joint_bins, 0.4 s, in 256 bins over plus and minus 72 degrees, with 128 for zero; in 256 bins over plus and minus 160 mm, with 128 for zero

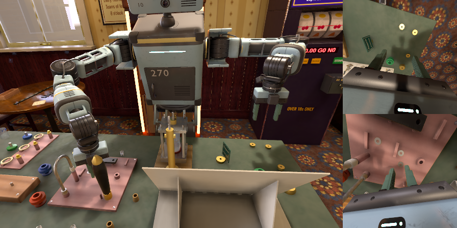R joints 104 33 -108 76 -90 68 -166, 565 -233 826, 0 0 -100, -50 87 0, 27. L joints 117 89 -100 127 88 -87 38, 345 420 962, 0 0 -100, 0 100 0, 70. Torso joints 454. Base. Camera 1042 137 1346, -87 -13 -47, -12 99 -5

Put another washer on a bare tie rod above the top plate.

127 128 128 128 128 128 149 62 128 128 128 128 128 128 128 161 128 128 128 128
